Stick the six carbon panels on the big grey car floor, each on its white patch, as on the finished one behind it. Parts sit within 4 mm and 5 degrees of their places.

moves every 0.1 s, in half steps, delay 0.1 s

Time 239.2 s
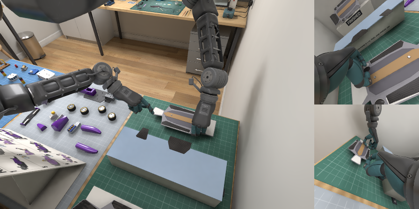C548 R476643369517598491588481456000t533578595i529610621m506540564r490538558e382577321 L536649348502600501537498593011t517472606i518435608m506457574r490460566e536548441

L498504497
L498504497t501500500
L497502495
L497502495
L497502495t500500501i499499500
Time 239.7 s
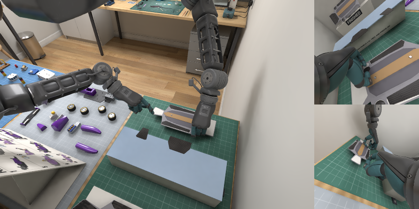C548 R476643369517598491588481456000t533578595i529610621m506540564r490538558e382577321 L535649347502600501537498593011t518472606i518435608m506457574r490460566e536549440

L497502495
hold
hold
hold
hold
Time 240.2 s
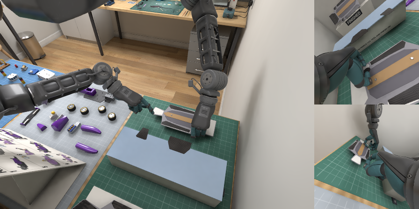C548 R476643369517598491588481456000t533578595i529610621m506540564r490538558e382577321 L535649346502600501537498593011t518472607i517435608m506457574r490460566e536549439

hold
Li500499500
hold
hold
L500498500
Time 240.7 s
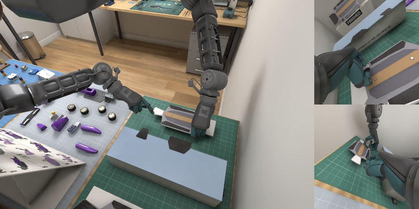C548 R476643369517598491588481456000t533578595i529610621m506540564r490538558e382577321 L535649346502600501537498593011t517472607i518434608m506457574r490460566e536549439

L502496499
L501496497
L501496497
L499496498
L499496498
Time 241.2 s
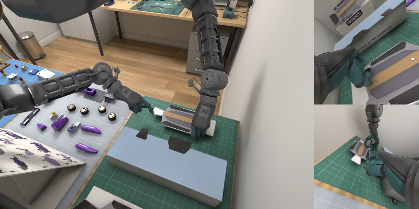C548 R476643369517598491588481456000t533578595i529610621m506540564r490538558e382577321 L535648345502600501537498593012t517472607i518434608m506457574r490460566e536549439

L499496498
L499496496
L501496497
hold
hold
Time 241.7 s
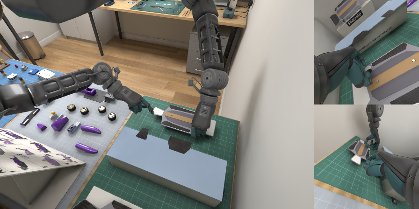C548 R476643369517598491588481456000t533578595i529610621m506540564r490538558e382577321 L535647345502600501537498593012t517472607i518434608m506457574r490460566e536548439

hold
L502500506
L505502511e505494504
L504504509
L502506503
L498508501
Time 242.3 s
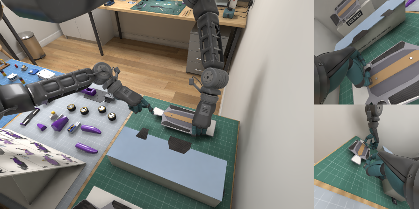C548 R476642369517598491588481456000t533578595i529610621m506540564r490538558e382577321 L536648346502600501537498593012t517472607i518434608m506457574r490460566e537547440

L499506498
L498502494
L498500494
L498500494
L498500497
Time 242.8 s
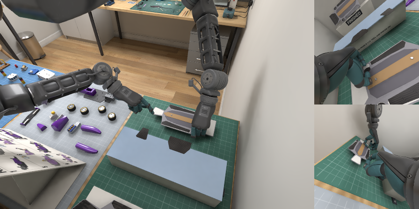C548 R476643369517598491588481456000t533578595i529610621m506540564r490538558e382577321 L535649346501600501537498593012t517472607i518434608m506457574r490460566e536548439

L499500498
L501498502
L503494505
L504490509
L509490513502502499500
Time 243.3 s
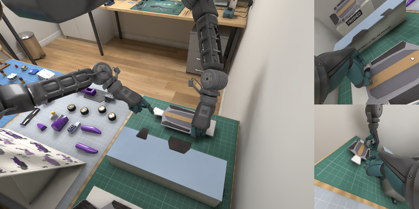C548 R475643369517598491588481456000t533578595i529610621m506540564r490538558e382577321 L535648346502600501537498593012t517472607i518434608m506457574r490460566e536548439

L511494517
L510498518503500501500
L507500517
L504500509500500500500
L502500503
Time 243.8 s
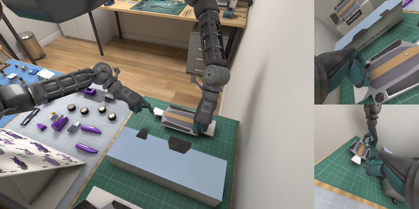C548 R476643369517598491588481456000t533578595i529610621m506540564r490538558e382577321 L538647350502600503538497593012t517472607i518434608m506457574r490460566e538546443

hold
hold
L503504501502500499500
L503506501506500498500
L503506501
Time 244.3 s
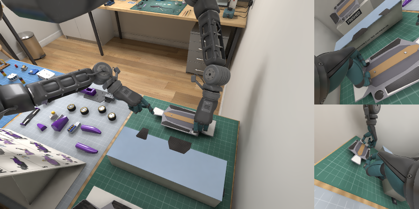C548 R476643369517598491588481456000t533578595i529610621m506540564r490538558e382577321 L538648351502600504538496592012t517472607i518434608m506457574r490460566e538547443

L502504499
L501504502i500501500
L498504501
hold
hold
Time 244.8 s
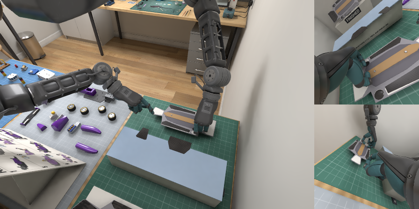C548 R476642369517598491588481456000t533578595i529610621m506540564r490538558e382577321 L538648350503600505538494592011t517472607i518435607m506457574r490460566e537547442

L498500501
L498498501i500500501
L500494500503500498500
L502492499507500495500
L499490496509500496500
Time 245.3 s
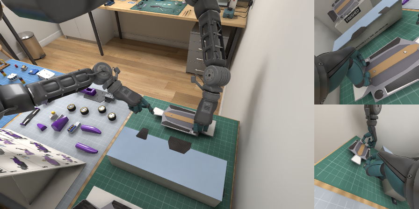C548 R476643369517598491588481456000t533578595i529610621m506540564r490538558e382577321 L538648351504600507538492592011t518472607i518434608m506457574r490460566e538546441

L498492497508500497500
hold
L500500500502500499500
hold
L500500500
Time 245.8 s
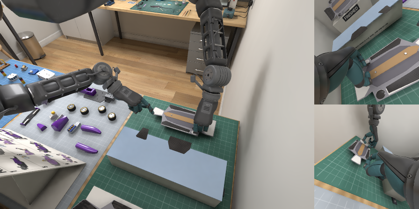C548 R476643369517598491588481456000t533578595i529610621m506540564r490538558e382577321 L538646350506599511538487592011t518472607i518434608m506457574r490460566e539543439

hold
hold
hold
L499496498508500497500e504484481
L497494495515500494500
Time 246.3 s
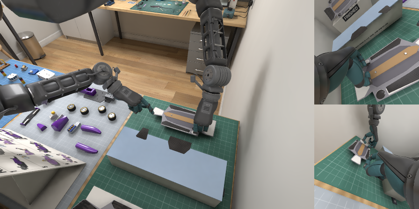C548 R475643369517598491588481456000t533578595i529610621m506540564r490538558e382577321 L538646351506599513537485592011t518472607i518434608m506457574r490460566e539542437

L499492491519500492500
L498494494520498491500e493492466
L497494492522498490500
L496494491520500491500
L500496493513500494500
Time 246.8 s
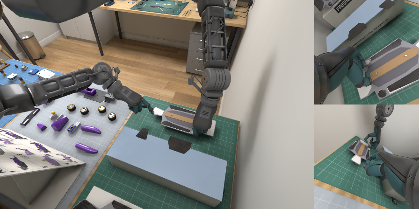C548 R475643369517598491588481456000t533578595i529610621m506540564r490538558e382576321 L538645349513595530535467588011t518472607i518434608m506457574r490460566e538539429

hold
hold
hold
hold
hold
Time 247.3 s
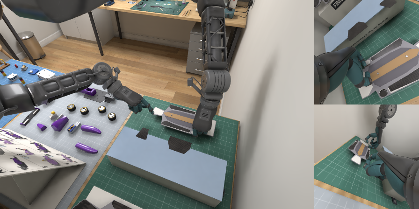C548 R476643369517598491588481456000t533578595i529610621m506540564r490538558e382576321 L538644349515593533535464586011t518472607i518434608m506457574r490460566e537538425

hold
hold
L497500499506500498500
L494500499511500495500e491506487
L495500496513500494500
L495502496514500495500e485510479
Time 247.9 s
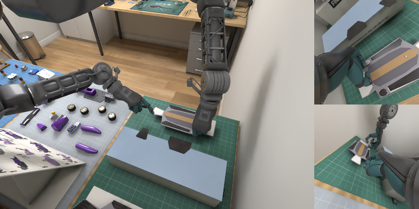C548 R476642369517598491588481456000t533578595i529610621m506540564r490538558e382576321 L537644349516592537534460585011t518472607i518435608m506457574r490460566e536538424

L497500492515500494500
L497500492515500494500e480510470
L497500492516500491500e477512470
L498500494516500491500e475512471
L498498494511500495500
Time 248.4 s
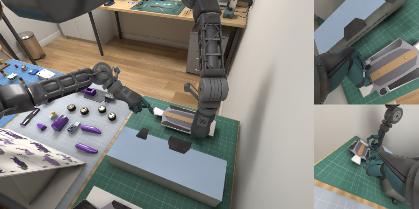C548 R476643369517598491588481456000t533578595i529610621m506540564r490538558e382576321 L537644348521584549531446578011t518472607i518435608m506457574r490460566e532541417

hold
hold
hold
L500500500491500504500t500495500i501506500e511508524
L502500503481500508500
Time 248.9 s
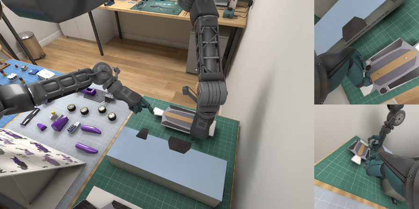C548 R476643369517598491588481456000t533578595i529610621m506540564r490538558e382576321 L536644347523581553530442576011t518472607i518435608m506457574r490460566e529541414

L506502508474500511500e526516562
L506500505470502513500t500498499i500505499
L505504507469500514500
L505504507469500514500t500498500i500503500
L503506508469500514500t500497500
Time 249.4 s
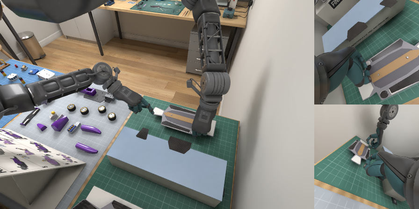C548 R476643369517598491588481456000t533578595i529610621m506540564r490538558e382576321 L537645348514593533535464587002t518466606i518442608m506457574r490460566e535545429

L505508507469500514500t500497500
L505510507472500512500t500499500
L505508504477500509500t500499499i500503499m500500499r500500499
L501504502486500505500t500498500i500501500m500500501r499500500
Lt500499499i500502499m500500499r500500499
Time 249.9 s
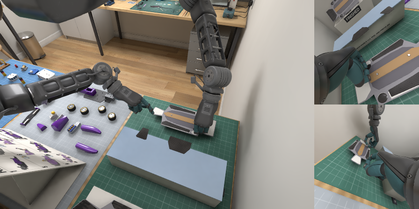C548 R476643369517598491588481456000t533578595i529610621m506540564r490538558e382576321 L538647348504600507537492592000t518464606i519444608m506457574r490460566e534552443

Lt500499500i500499500m500500501r500500501
hold
hold
L502504499
L501508497
L501508497
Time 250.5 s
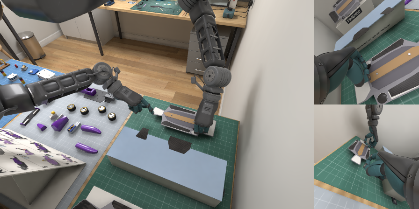C548 R476643369517598491588481456000t533578595i529610621m506540564r490538558e382576321 L538647348503600505537494593000t518462606i519444608m506457574r490460567e534553444

L501506497
L500504500
hold
hold
L500502500
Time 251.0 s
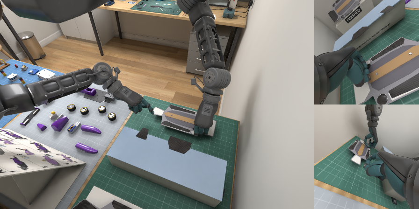C548 R476643369517598491588481456000t533578595i529610621m506540564r490538558e382576321 L538648348503600505537494593000t518462606i519444608m506457574r490460567e533554443

L500500500
L498496501
L498494501
L499494498
L498494497
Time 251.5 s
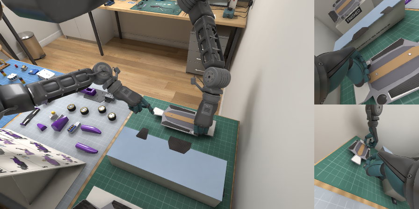C548 R476643369517598491588481456000t533578595i529610621m506540564r490538558e382576321 L538648348503600505537494593000t518462606i519444608m506457574r490460567e534553443

L498494497
hold
hold
hold
L499500498t500496500i501505500
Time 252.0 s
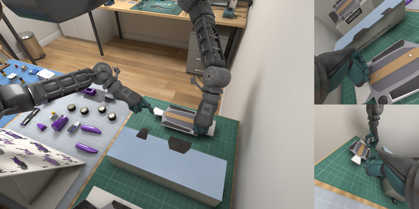C548 R476643369517598491588481456000t533578595i529610621m506540564r490538558e382576321 L538647348503600505537494593000t518462606i519444608m506457574r490460567e534553443

L498498497
L497498495
L497496495t500501500i500501499r500500499
L497498495t500500499i500501499m500500498r500500498
L497498495t500499499i500502499m500500497r500500497
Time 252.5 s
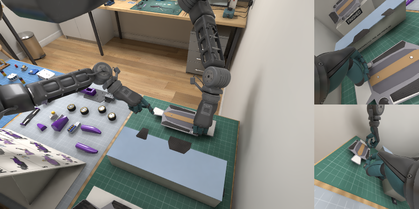C548 R476643369517598491588481456000t533578595i529610621m506540564r490538558e382576321 L537646347503600505537494593000t517460606i519447608m506457574r490460566e534553443

L497500495
L498500494m500500498r500500498
L498500494e502496492
L497500492m500500499e502496492
L498500494e500498493
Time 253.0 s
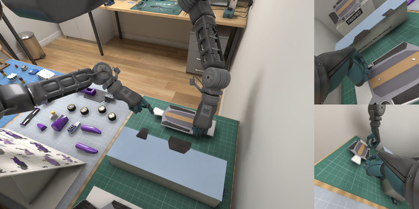C548 R476643369517598491588481456000t533578595i529610621m506540564r490538558e382576321 L536646345503600505537494593000t517460606i519448608m506457571r490460563e534552441

L497502495
L497502495
hold
L499502498
hold
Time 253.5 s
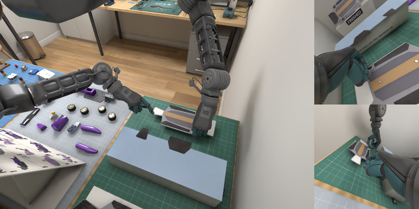C548 R476643369517598491588481456000t533578595i529610621m506540564r490538558e382576321 L536646344503600505537494593000t517460606i519448608m506457571r490460563e533552440

hold
hold
L497502502
L495502503
L494500502
